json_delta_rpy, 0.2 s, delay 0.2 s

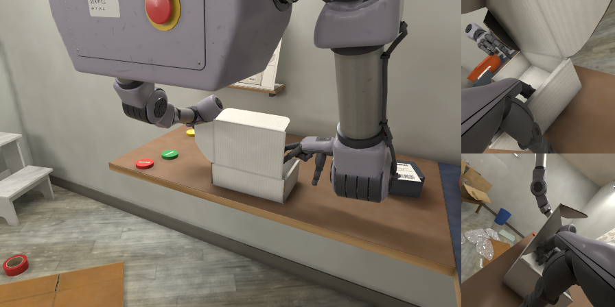R 433 -89 916, -5 41 -91, -11 91 41, 96, tips 15 -12 123, 26 103 125, 5 111 124, -11 40 67, -27 38 60. L 488 158 837, 2 0 -100, 23 97 1, 96, tips 15 12 123, 26 -105 124, 5 -107 125, -11 -40 66, -27 -37 60. Base. Camera -383 -290 1350, 81 42 -42, 46 -89 2

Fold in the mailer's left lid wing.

{"right": {"position": {"x": -4.3, "y": 5.3, "z": -2.2}, "rotation": {"roll": 0.6, "pitch": 0.0, "yaw": 2.8}}, "left": {"grip": 0.93}}
